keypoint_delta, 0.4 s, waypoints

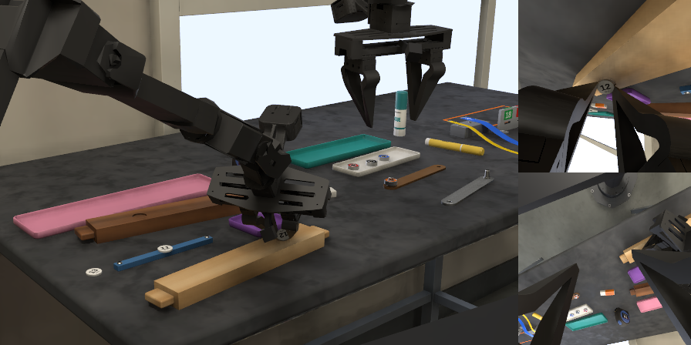R 164 207 900, 0 100 4, -88 2 -47, 66. L 32 368 919, 22 75 63, -94 0 34, 19. Camera 406, 0 30 95, 100 0 0

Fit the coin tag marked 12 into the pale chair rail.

R500500500 L503494506496513483488514486
